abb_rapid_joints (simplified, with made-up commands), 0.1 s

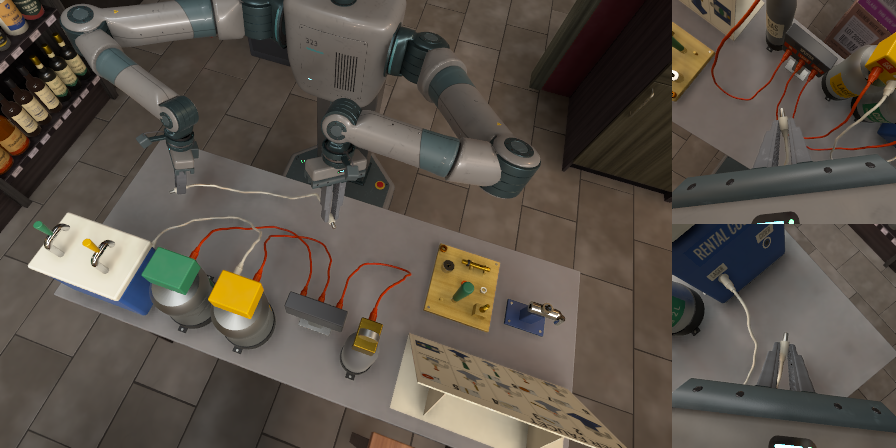R joints 99 56 -102 129 -106 88 -58, 541 -309 105, 27 -17 -95, -74 -67 -9, 15. L joints 105 36 -85 125 -91 96 -48, 541 142 234, 31 4 -95, 67 -72 19, 15. Torso joints 638. Base. Camera 967 268 1081, -43 -11 -90, -33 94 4
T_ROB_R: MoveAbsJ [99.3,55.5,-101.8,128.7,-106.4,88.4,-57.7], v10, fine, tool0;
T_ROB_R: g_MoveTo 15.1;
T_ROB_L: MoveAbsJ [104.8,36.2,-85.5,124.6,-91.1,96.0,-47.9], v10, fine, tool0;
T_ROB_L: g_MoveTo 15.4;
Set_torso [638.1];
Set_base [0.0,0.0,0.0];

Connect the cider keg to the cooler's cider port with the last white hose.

T_ROB_R: MoveAbsJ [99.9,58.9,-101.9,124.1,-106.7,84.4,-75.1], v200, fine, tool0;
T_ROB_R: g_MoveTo 0.0;
T_ROB_L: MoveAbsJ [104.6,27.6,-85.8,118.2,-93.4,93.6,-53.4], v400, fine, tool0;
T_ROB_L: g_MoveTo 0.4;
Set_base [-0.2,0.0,0.0];
